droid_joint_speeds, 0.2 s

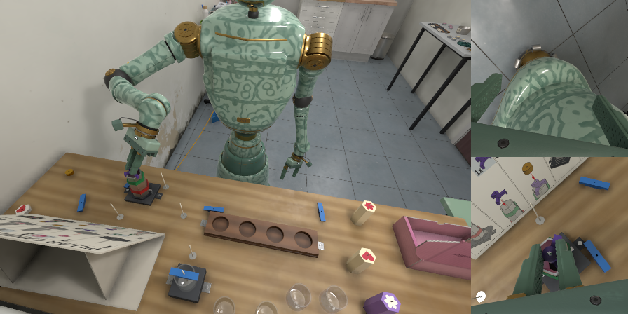R joints 65 51 -65 115 72 -118 -56, 540 -307 982, 55 -33 -77, -51 -86 1, 17. L joints -26 2 16 48 109 -30 123, 39 289 473, 39 -18 -90, 61 -68 40, 110. Torso joints 337. Base. Camera 932 88 1522, -68 -10 -72, -18 98 3

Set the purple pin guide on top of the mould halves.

[0.02, -0.02, 0.00, -0.02, 0.04, -0.03, -0.02, 0.73, 0.00, 0.00, 0.00, 0.00, 0.00, 0.00, 0.00, 0.00, 0.000, 0.000, 0.000, 0.00]
